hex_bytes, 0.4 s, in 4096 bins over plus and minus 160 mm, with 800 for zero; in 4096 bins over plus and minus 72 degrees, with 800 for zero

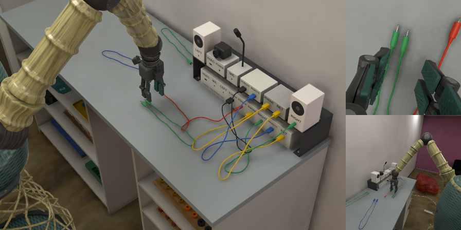R -133 1275 1490, -3 100 4, 79 0 61, 46. Base. Camera 2202, -3 68 73, 100 4 0

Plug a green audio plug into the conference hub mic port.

7F18068FF7FF7FA7E395F800800800
